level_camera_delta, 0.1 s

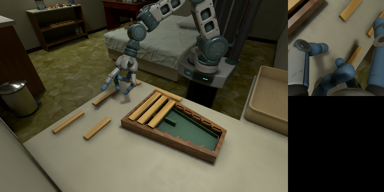R -119 426 587, -32 87 -38, -80 -3 60, 29, tips 0 -36 157, 107 0 151, 0 11 155, 23 0 98. Base. Camera 507, -1 63 78, 100 1 0

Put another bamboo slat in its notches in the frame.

R456509529494500502499t500500500i499500500m500500500r500500500 B500500500
